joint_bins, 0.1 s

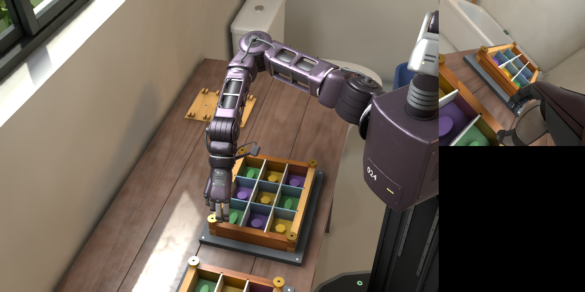R joints 108 73 -122 123 90 -37 -5, 421 -197 114, 0 1 -100, 62 79 1, 36, tips 12 15 104, 20 63 106, 5 64 105, -8 34 55, -18 32 50. Torso joints 651. Base. Camera 737 564 1076, -28 -69 -67, -89 44 -7

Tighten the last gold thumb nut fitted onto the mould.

125 125 132 127 146 123 99 115 128 128 128 128 128 128 128 128 128 128 128 128 128 128 128 128 128 128 128
